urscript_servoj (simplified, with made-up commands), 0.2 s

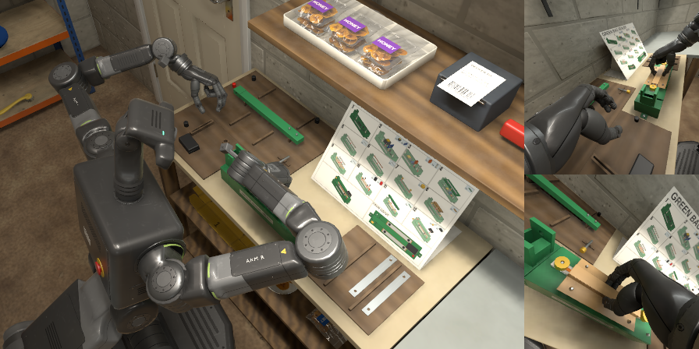R joints 122 28 -97 126 68 -79 92, 442 -15 885, 0 3 -100, 98 19 1, 19, tips 15 29 124, 24 63 125, 6 63 125, -10 43 56, -22 42 51. L joints 102 93 -76 112 132 -60 -9, 418 310 948, -12 -51 -85, -85 49 -18, 35, tips 15 -22 124, 23 -72 125, 6 -72 125, -10 -40 66, -22 -39 59. Torso joints 151. Base. Camera -15 -746 2000, 32 55 -77, 86 -51 0
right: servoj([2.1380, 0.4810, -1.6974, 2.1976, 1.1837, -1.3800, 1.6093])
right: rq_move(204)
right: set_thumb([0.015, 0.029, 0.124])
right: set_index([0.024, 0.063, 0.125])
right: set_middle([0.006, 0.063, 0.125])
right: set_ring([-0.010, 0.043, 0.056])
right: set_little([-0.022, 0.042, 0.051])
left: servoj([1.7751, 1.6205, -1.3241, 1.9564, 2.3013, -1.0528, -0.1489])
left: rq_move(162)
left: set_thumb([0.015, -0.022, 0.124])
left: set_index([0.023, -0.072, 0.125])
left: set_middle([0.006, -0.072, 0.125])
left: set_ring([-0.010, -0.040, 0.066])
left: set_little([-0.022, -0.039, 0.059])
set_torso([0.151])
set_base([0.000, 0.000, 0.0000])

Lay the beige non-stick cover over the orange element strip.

right: servoj([2.1277, 0.4812, -1.7040, 2.2067, 1.1653, -1.3805, 1.6252])
right: rq_move(244)
right: set_thumb([0.016, 0.041, 0.121])
right: set_index([0.023, 0.058, 0.124])
right: set_middle([0.006, 0.058, 0.123])
right: set_little([-0.021, 0.041, 0.051])
left: set_index([0.023, -0.071, 0.125])
set_base([0.000, 0.000, -0.0002])
